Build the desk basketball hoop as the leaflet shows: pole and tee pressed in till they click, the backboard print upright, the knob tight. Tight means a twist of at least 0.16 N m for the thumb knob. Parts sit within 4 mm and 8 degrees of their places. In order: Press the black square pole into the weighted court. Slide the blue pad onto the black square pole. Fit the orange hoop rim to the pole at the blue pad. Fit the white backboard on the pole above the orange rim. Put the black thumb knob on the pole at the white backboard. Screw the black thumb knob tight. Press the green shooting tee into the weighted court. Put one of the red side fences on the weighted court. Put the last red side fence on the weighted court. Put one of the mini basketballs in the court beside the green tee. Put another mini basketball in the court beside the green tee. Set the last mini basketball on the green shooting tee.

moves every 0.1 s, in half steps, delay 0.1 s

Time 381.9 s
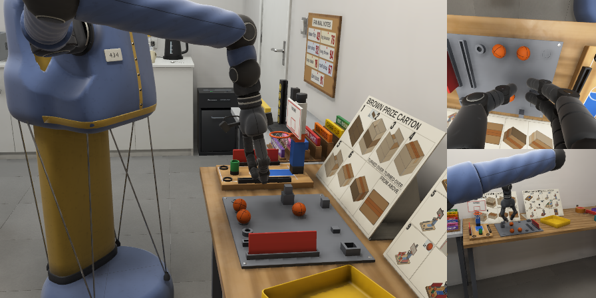C518 R527609527519598493487510599016t500480677i515519678m485519678e415499490

R500502417494502499500
R502502415494502499500
R502500415492500499500e485504494
R502502417492500499500e489504495
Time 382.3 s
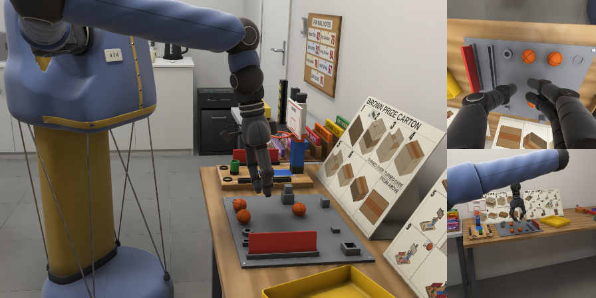C518 R527610508520597489487514598016t500480677i515519678m485519678e410500487

R502500417494500499500e491508495
R502502417494500499500e491510495
R502502415492500499500e495508497
R501502421
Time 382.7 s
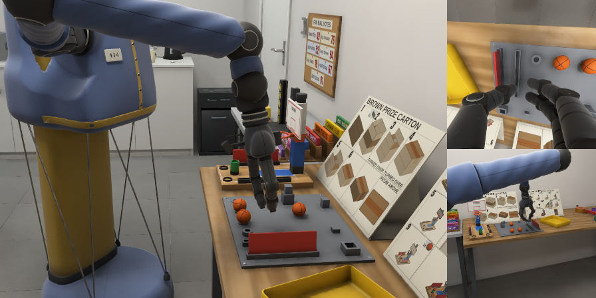C518 R528611489520597485487518598016t500480677i515519678m485519678e408501487

R504510443494502499500
R503518465
R504512485
hold
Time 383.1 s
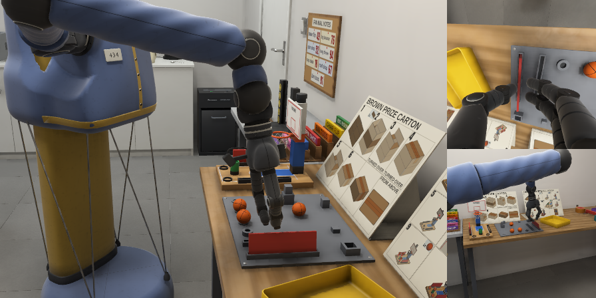C518 R529614475520596482488521597016t500480677i515519678m485519678e408503486

hold
hold
R502510498
R505524493498500500500
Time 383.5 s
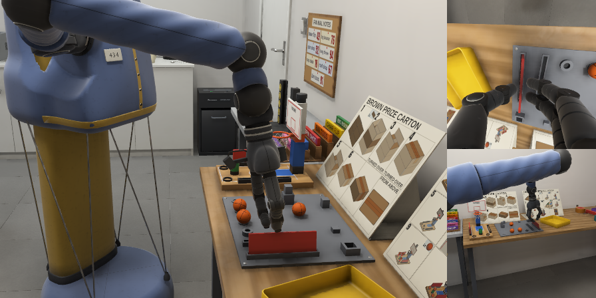C518 R529615474520596481488522597016t500480677i515519678m485519678e408503486

R507530493
R505524495
R502512500
hold
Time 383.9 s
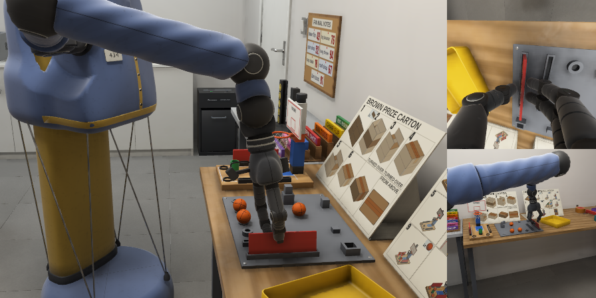C518 R531621472519596480488522597016t500480677i515519678m485519678e410506486

R501496504
hold
hold
hold
Rt500505500i500496500m500496500
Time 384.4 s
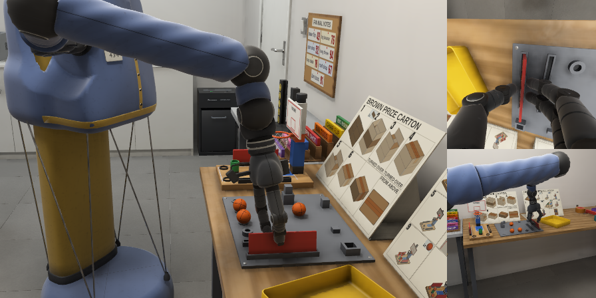C518 R531621473520596480488522597016t500480677i515519678m485519678e410507486

hold
Rt500505500i500496500m500495500
Rt500505500i500496500m500495500
Rt500505500i500496500m500495500
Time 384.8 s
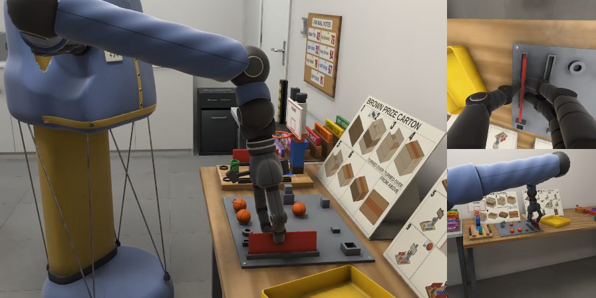C518 R531621473520596480488522597007t500485677i515515678m485514678e410507486

Rt500505500i500496500m500495500
R498496500504498499500t500502499i500499500m500499499
R500494498510498501500t500509496i500494498m500493497
R499494496514500502500t500517491i500488494m500487494
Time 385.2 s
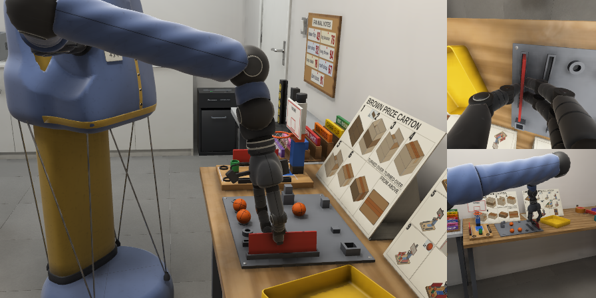C518 R531621472520596483487520597003t500487677i515513678m485513678e410507486

R499492496517500504500t500522488i500483492m500483492
R499484496521500503500i500484493m500483492
R501472494523500503500m500482492
R492456501518500501500t500520490i500484493e500490502
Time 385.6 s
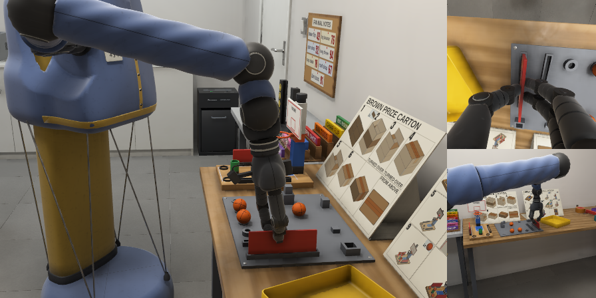C518 R531620471518598496487506599000t500490676i515512678m485512678e410508486

R480438517514498500500e488476500
R472432544508500501500
R472442571504500499500
R483460591
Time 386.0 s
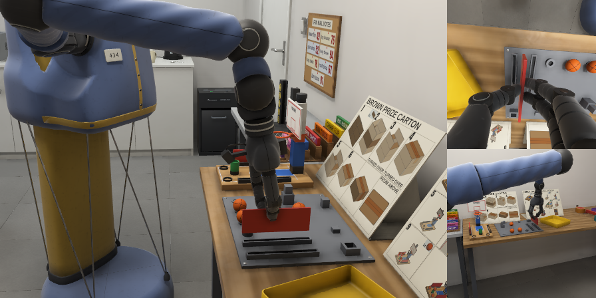C518 R527608477517598505487497599000t500490676i515512677m485512678e406503485

R494476602
R503486609e508496503
R507490610502500500500e513496504
R507490610502500498500e517498506
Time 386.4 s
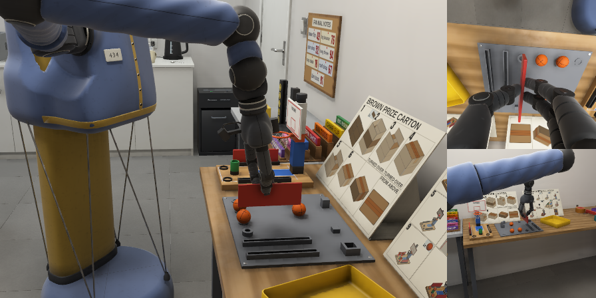C518 R526603499518598505486497599000t500490676i515512677m485512678e403501485

R505490608e519500505
R505490608e527500508
R505492610e532498510
R505490610502500500500e534498511
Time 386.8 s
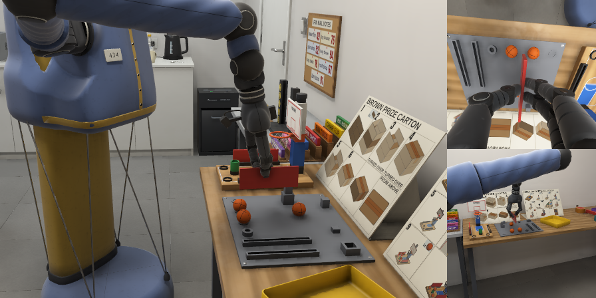C518 R527602522519598505486498599000t500490676i515512678m485512678e408499487

R507488610502500498500e536498513
R505492606e538498515
R505494604e543500516
R506500598502498498500e543500518
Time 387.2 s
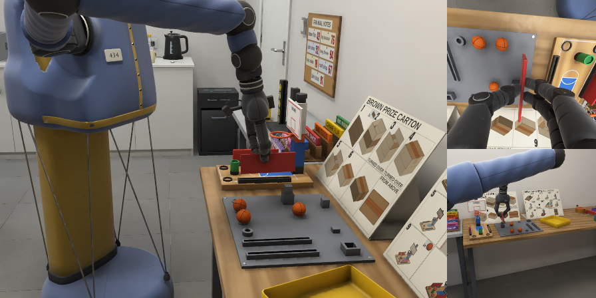C518 R528600545520598505487498599000t500490676i515512678m485512678e416497490

R505512590e543510516
R500524583e540516515
R498534569
R499538551
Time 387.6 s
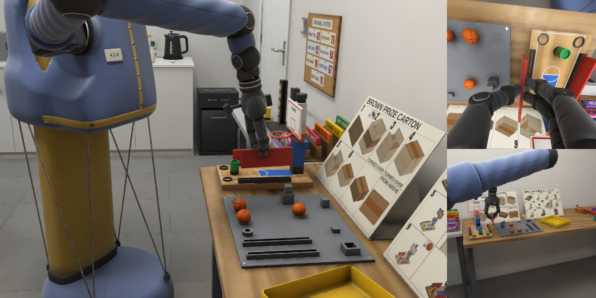C518 R529604564521598506486497599000t500490676i515512678m485512678e426498495

R498538531
R498528516
hold
hold
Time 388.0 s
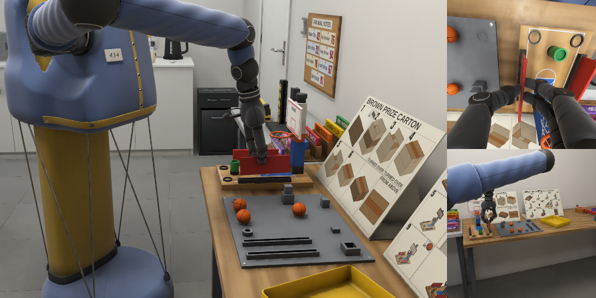C518 R529612570521598506486497599000t500490676i515512678m485512678e432503496

R498496502
hold
hold
R500498502
R500502502500500498500
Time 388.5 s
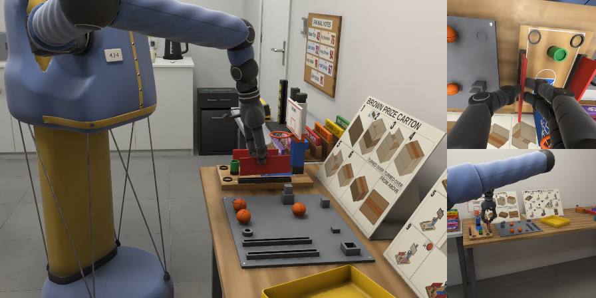C518 R529612570521598506486497599000t500490676i515512678m485512678e432503496

R502506500502500498500
R500508500
R500508500
R500508502500500498500
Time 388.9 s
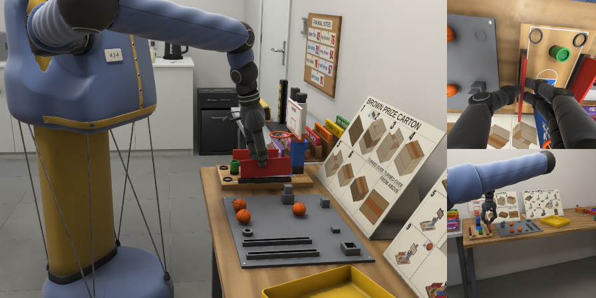C518 R529614569522597507486496599000t500490676i515512678m485512678e431504495

R498508502
R494506503500500500500
R494504503
R496502503500500502500
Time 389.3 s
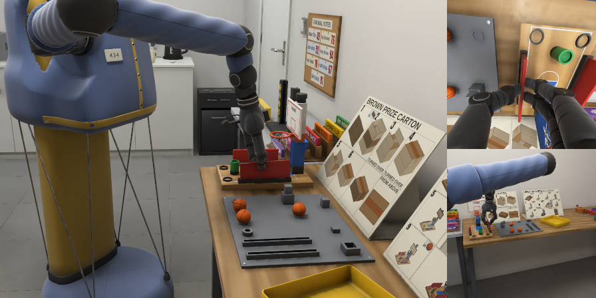C518 R529616569523597507486496599000t500490676i515512678m485512678e431506495

R500500502499500504500
R502500502499500504500
R503500504499500504500
R501500504
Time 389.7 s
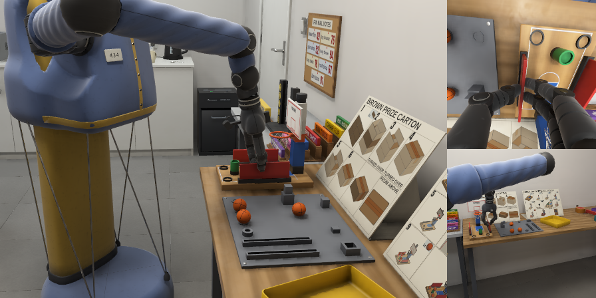C518 R529617569520598507486496599000t500490676i515512678m485512678e432506496

R500500502501500504500
R500504502t500519490i500483492
R502506502
R500504502498500500500
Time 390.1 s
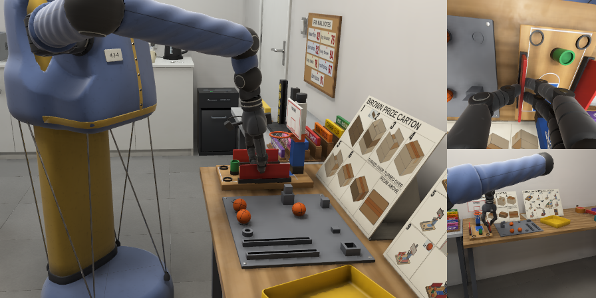C518 R529618569518598507486495599000t500490676i515512677m485512678e434506496

R498496502500500500500
R499498504500500500500
hold
hold
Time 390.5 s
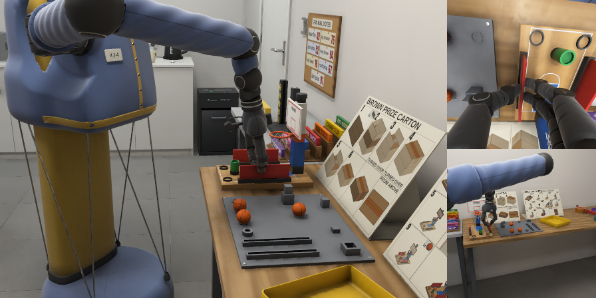C518 R529618569518598507486495599000t500490676i515512677m485512678e434507497

R500498502
hold
Rt500515493i500486494m500485494
R498496502t500506498i500495498m500494498
R498494502t500499500i500501500m500501500
